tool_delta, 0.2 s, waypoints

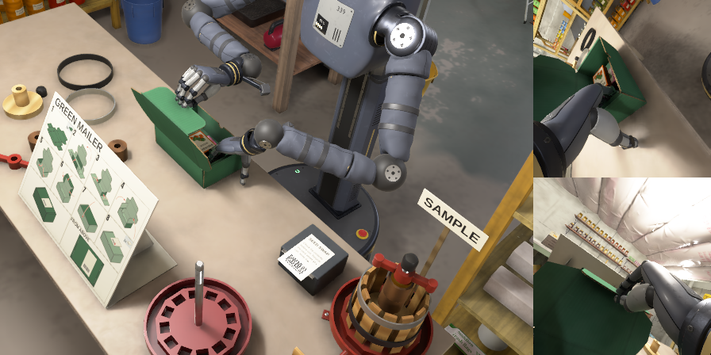R -111 929 1111, -63 52 -57, -38 -85 -36, 1, tips 14 37 125, 18 52 125, 4 54 125, -13 52 122, -27 49 110. L 13 1121 1077, -12 98 -14, 68 -2 -73, 84, tips 15 3 125, 21 -97 125, 4 -96 125, -12 -96 122, -28 -97 106. Base. Camera 1140, 7 73 68, 100 -10 0

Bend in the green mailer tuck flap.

R499514467534501501499t505533484i502485493m500490496r501496498l500500500 L502502511496502501498t500500500i503505501m500500501r500500500l500499500 B500500500
